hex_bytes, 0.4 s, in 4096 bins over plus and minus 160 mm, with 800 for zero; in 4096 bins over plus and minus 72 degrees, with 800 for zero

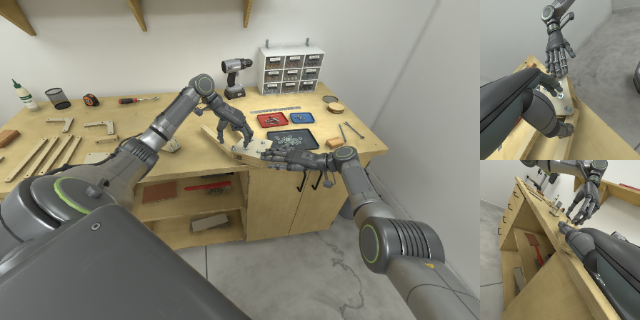R 175 634 564, -33 92 20, -80 -39 46, 27, tips 66 123 89, 30 164 123, 5 172 131, -20 166 123, -47 145 104. L -27 543 664, -1 100 0, -99 -1 15, 79, tips 18 -8 148, 28 -106 149, 7 -103 149, -12 -48 78, -26 -46 71. Camera 1545, 0 70 72, 100 0 0

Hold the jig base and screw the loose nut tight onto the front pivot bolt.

800801800800800800E3B8008008008008008007F27F97FD8008008008008008008118127EB8017FB56197B7FF75E7FF7FF8BD8017FF8B7801800800800800800800
